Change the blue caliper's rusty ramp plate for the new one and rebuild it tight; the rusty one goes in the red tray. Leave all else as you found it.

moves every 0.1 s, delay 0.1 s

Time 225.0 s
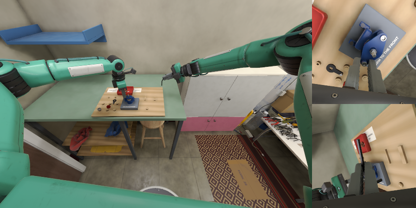C544 R515593405419550530547587483004e591520313 L449615382500600500559500419014e382544319

L501498499500438500500e504496502
L500499499500437499500e504496502
L500499499500437499500
L500499498500438500500e504496502
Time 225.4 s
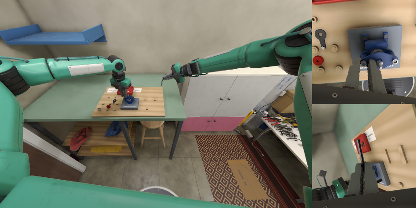C544 R515593405419550530547587483004e591520313 L449615382500600500600500496014e382542319

L501498499500437500500
L501498499500437500500e505494502
L501499499500437500500
L501499499500438500500e505494502
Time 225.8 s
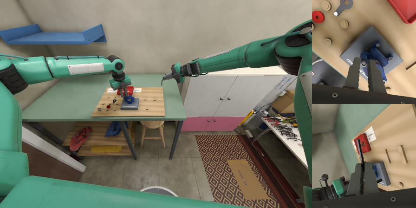C544 R515593405419550530547587483004e591520313 L449614382500600500565500576014e383540319

L501499499500438500500
L501499499500442500500e504494501
L500499498500462500500
hold
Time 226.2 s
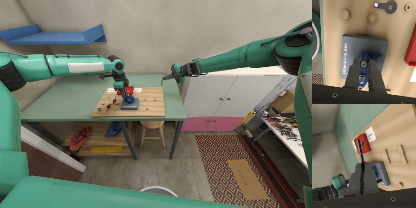C544 R515593405419550530547587483004e591520313 L450615382500600500484500599014e384537319

hold
hold
L501499499500523500486
L501499499501546500500e501507503
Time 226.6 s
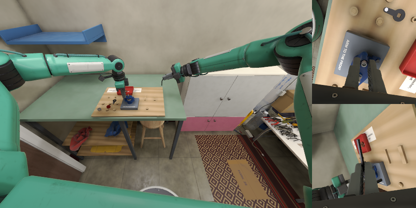C544 R515593405419550530547587483004e591520313 L449614382500600500484500599014e384538319

L500500499501557500500
L500500499500558500500e501505502
L500500499500558500500
L501500499500559500500
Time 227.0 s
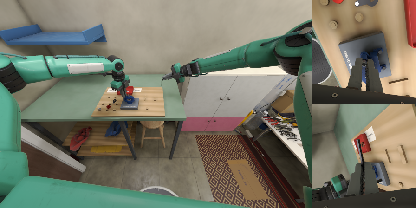C544 R515593405419550530547587483004e591520313 L449614382500600500560500580007e383540319

L501500499500559500500e502507503
L501500499500558500500
L500500499501558500500e501505502
L500500499501558500500
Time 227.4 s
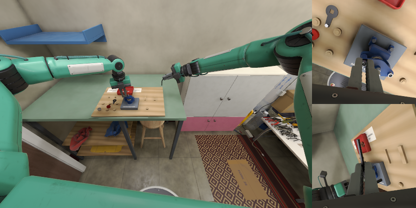C544 R515592405419550530547587483004e591520313 L450614382500600500600500508007e383542319

L500500499500558500500
L501500499500558501500e503504503
L501500499500558500500
L501500499500558500500
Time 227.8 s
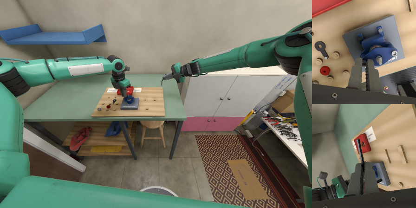C544 R515593405419550530547587483004e591520313 L450614382500600500573500432007e382544319

L500500499500558500500e501506502
L501500499501558500500
L501500499501558500500e502503502
L501500499500558500500
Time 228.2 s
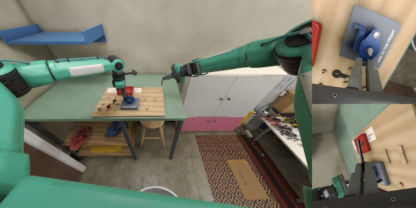C544 R515593405419550530547587483004e591520313 L449615382500600500498500400007e382546319

L501500499500558500500
L501500499500558500500e501506502
L501500499500558500500
L501500499501555500500e502502502
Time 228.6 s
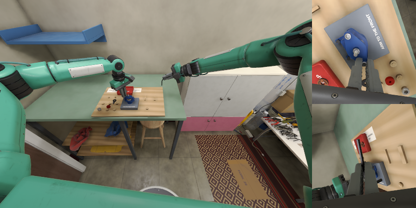C544 R515593405419550530547587483004e591520313 L449615382500600500425500434007e381548319

L501500499501536500500
L501500499500514500500
hold
hold
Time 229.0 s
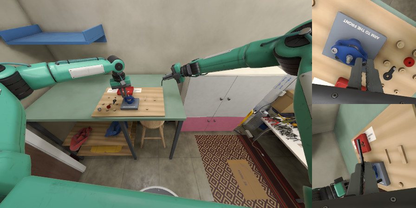C544 R515593405419550530547587483004e591521313 L449615382500600500405500470007e381548319

L501499499
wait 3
L501499499500500500510
L501499499500500500507
hold
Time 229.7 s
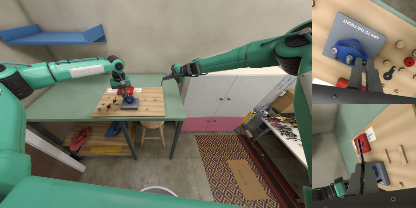C544 R515593405419550530547587483004e591520313 L450615382500600500405500470016e382548319

hold
L500498499
L500490499501495500500
L499481498501489500500
L485480494500481500500
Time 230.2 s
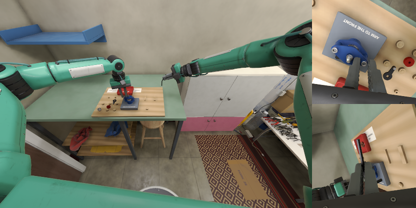C544 R515593405419550530547587483004e591520313 L449613382500600500406500466014e381547318

L465486488500474500500
L449493484500469500500e467499471
L442497482500467500500e466500467
R493499496 L442499482500466500500
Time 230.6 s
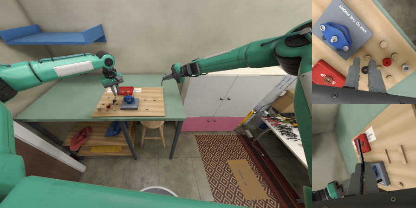C544 R515593405419550530547587483004e591521313 L434608377500600500426500433014e368546307

R484501494 L443501481499466500500
R469501489500501500500 L449509484499468500500
R457503485 L458521486500470500500
R448503483500502500500 L474532491500473501500
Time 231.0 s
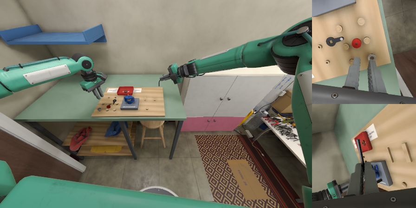C544 R506593402419550531547587483004e587520314 L411611371501600500465500406014e357551293

R445504482500502501500 L489536496500476501500e498507498
R445504481500502501500 L498532499500481500500
R446504481500502501500 L501523499500487500500
R450505482 L501513499500493500500
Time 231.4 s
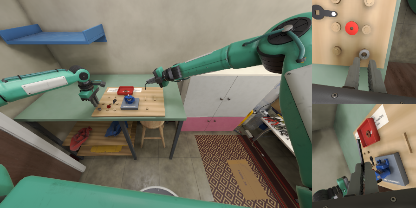C544 R483596395420550533546587481004e577521316 L406624369500600500496500400014e356553292

R457508485501501500500
R474512490
R490514495
R499511498
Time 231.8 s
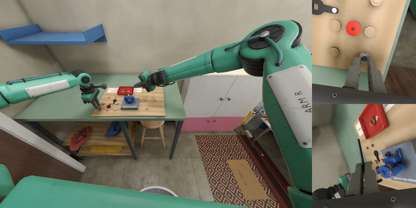C544 R468600391420550534546587481004e572526319 L406627369500600500500500400014e357554292

hold
hold
hold
hold
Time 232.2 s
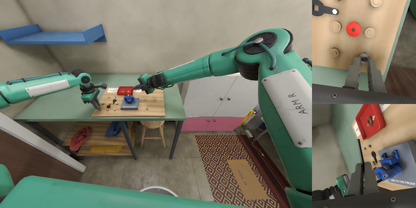C544 R467602391420550534546587481004e572527320 L406627369500600500500500400014e356554292

R502502500500500501500 L501499499500500500516
R503505502500500502500
R503505502
R502502500501500501500
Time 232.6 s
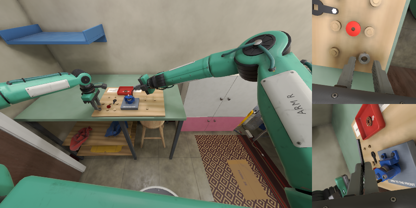C544 R468604391419548534545588481004e573530320 L406627369500600500500500400030e356554292

R501501498
R502501498500502500500
R502501498500504500500
R503501498500505500500
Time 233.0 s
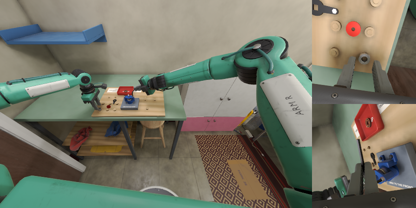C544 R468605391420548536544588481004e575532321 L406627369500600500500500400030e356554292

R503501498500505500500
R503500498500506500500
hold
R502499499
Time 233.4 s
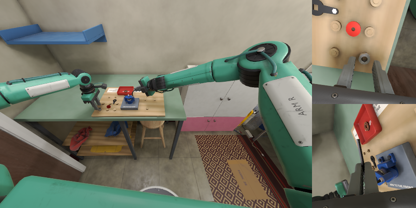C544 R469605391423548542543588477004e579536321 L406627369500600500500500400030e356554292

hold
hold
R503499498500505500500
R504499498500509500500
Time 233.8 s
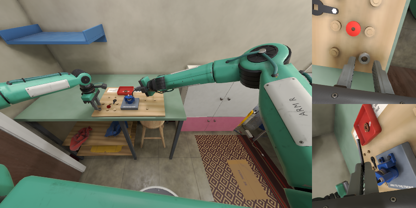C544 R469605391423548542542588477004e580536321 L406627369500600500500500400030e356554292

R505499497500511501500
R505499498500510501500
R504499498500507500500
hold
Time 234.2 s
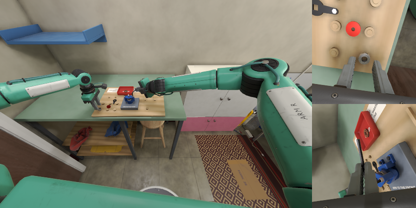C544 R470605390430548553538588471004e587547322 L406627369500600500500500400030e356554292

hold
hold
R503499498500505500500
R505499497500511500500
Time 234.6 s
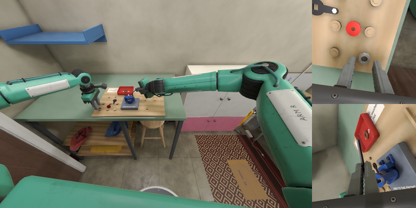C544 R470605390432548555538588470004e588549322 L406627369500600500500500400030e356554293

R506499497500513500500e504520501
R506499497500512501500e500513501
R505499498500508500500e498508501
R504499499500504500500e497503501
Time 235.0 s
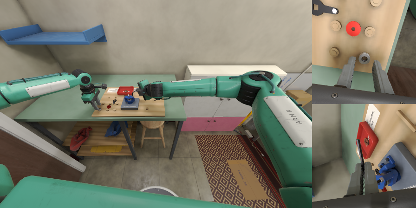C544 R471606389441548565533588465004e589556323 L406627369500600500500500400030e356554293

Re497502501
hold
hold
R502499500500497500500 L502504499
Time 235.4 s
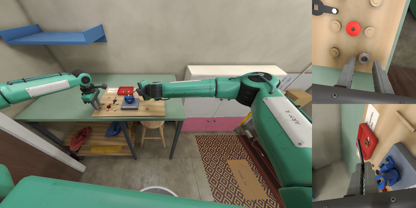C544 R471606389441548565532588465004e589556323 L406627369500600500500500400030e356554293

R501499501500493500500 L502509498
R501497501500494500500 L501511498
R501496500501496500500 L501509499
R502493500 L501505499
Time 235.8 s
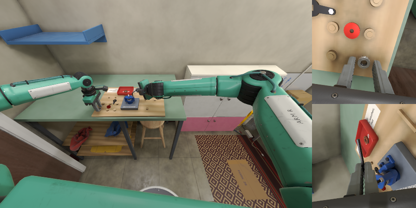C544 R471606389436548561534588467004e589554322 L407632369500600500500500400030e357555293

R502492500
R501487500
R497484498500498500500
R486484498500497500500
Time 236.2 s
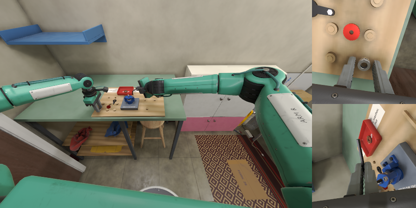C544 R471601390436547560535588468004e589550322 L406632369500600500500500400030e356555293

R474489499500496499500
R467497499500496500500e466488504
R470501499500496500500e468494504
R481506499500496500500
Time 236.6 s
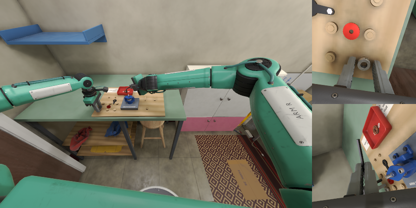C544 R459599390433548556537588470004e578544323 L407632369500600500500500400030e357555293

R493509499
R500508499
hold
hold
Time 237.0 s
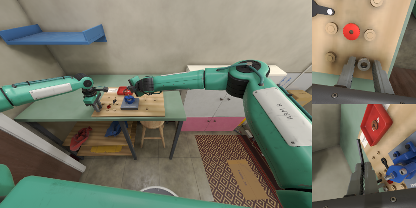C544 R457603390431548555538588470004e575547324 L407632369500600500500500400030e356555293

hold
R500502498500498500500
R499505498500496499500
R499505498
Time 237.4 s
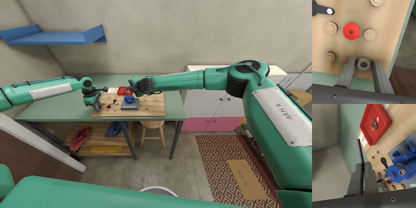C544 R456604390430548553539587471004e575546324 L407632369500600500500500400030e356555293

R500503498
R502502498500501500500
R503501498500502500500
R502502498500503501500
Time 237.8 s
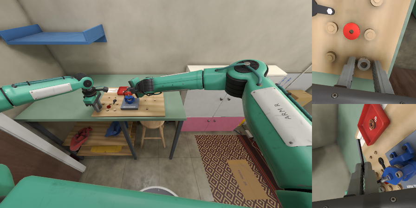C544 R456605390431549553539587471004e575547324 L407632369500600500500500400030e357555293

R502502498500505500500
R502502497500506500500
R503499497500506500500
R502499498500504500500
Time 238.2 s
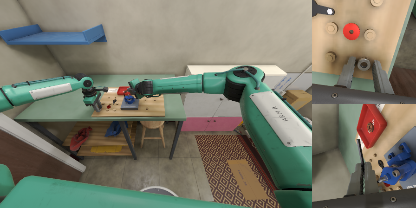C544 R457606389435549559537587468004e576553325 L407632369500600500500500400030e357555293

hold
hold
R502499498500503500500
R503499497500507500500
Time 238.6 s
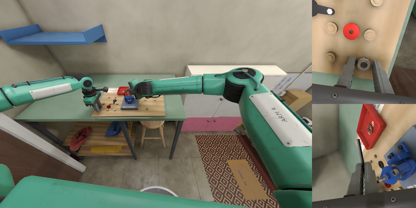C544 R457606389437549560536587467004e576554325 L407632369500600500500500400030e357555293

R504499497500509500500
R503499497500508500500
R503499497500505500500
R502499498
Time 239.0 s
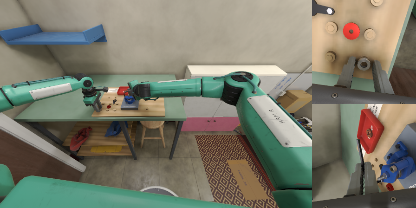C544 R458606389443549566533587464004e576557325 L407632369500600500500500400030e357555293

hold
hold
L501498499500500500481
hold
hold
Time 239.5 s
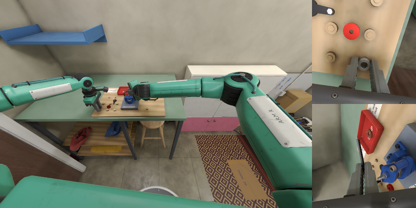C544 R458606389443549566532587464004e576557325 L407632369500600500500500400021e357555293

hold
R501499499500498500500
R500499500500495500500
R500498500500493500500
R500497500500495500500
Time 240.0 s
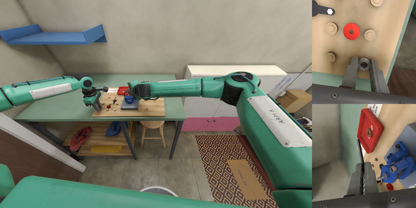C544 R458606389440549564534587465004e576556325 L407632369500600500500500400021e357555293

R501495499
R501493499501499500500
R501489499
R501482499
